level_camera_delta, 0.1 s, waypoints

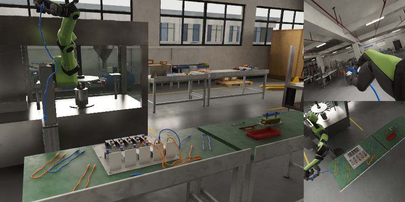R -512 -134 1187, 0 40 -92, -84 -50 -22, 0, tips 19 37 106, 19 56 108, 6 45 62, -10 44 55. Base. Camera 1629, 0 24 97, 100 -1 0

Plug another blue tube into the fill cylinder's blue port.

R500487500501500500501t504526481i507475477m500500500r500500500 B500500500
